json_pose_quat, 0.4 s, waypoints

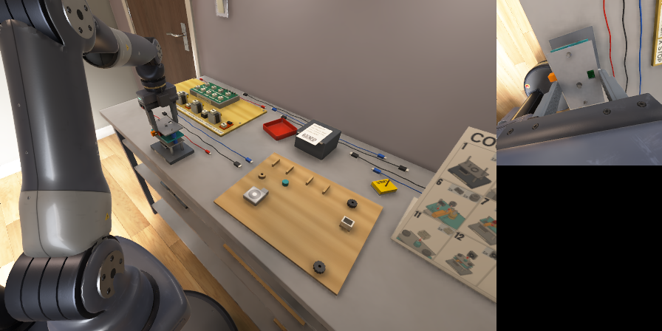R 473 320 119, -1 1 -100, 99 -14 -1, 66. Base. Camera 99 -297 522, 60 44 -67, 59 -81 0
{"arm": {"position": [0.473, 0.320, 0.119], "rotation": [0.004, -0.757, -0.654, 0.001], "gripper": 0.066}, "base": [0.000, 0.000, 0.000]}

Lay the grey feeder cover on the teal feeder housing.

{"arm": {"position": [0.473, 0.320, 0.115], "rotation": [0.004, -0.756, -0.654, 0.000], "gripper": 0.055}}
